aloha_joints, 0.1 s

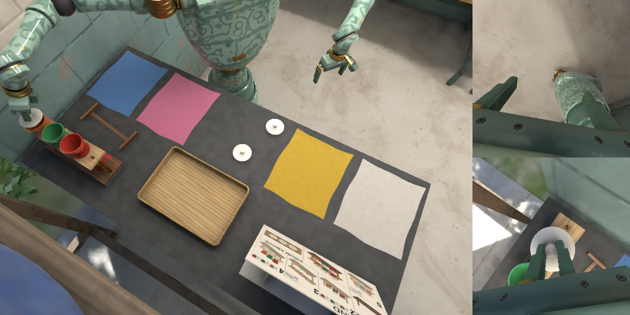R joints 88 111 -81 82 -138 96 -144, 217 -793 256, 0 -42 -91, -100 3 -1, 19. L joints 40 73 -53 127 99 -101 81, 343 332 86, 0 0 -100, 0 -100 0, 110. Torso joints 341. Base. Camera 935 -290 1035, -37 12 -92, 35 93 -2
[0.699, 1.279, -0.932, 2.218, 1.722, -1.763, 1.419, 1.00, 1.535, 1.939, -1.414, 1.437, -2.406, 1.668, -2.510, 0.17, 0.341, 0.000, 0.000, 0.000]

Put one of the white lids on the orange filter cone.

[0.695, 1.275, -0.934, 2.211, 1.716, -1.760, 1.415, 1.00, 1.561, 1.936, -1.446, 1.425, -2.411, 1.654, -2.512, 0.15, 0.342, 0.000, 0.000, 0.000]
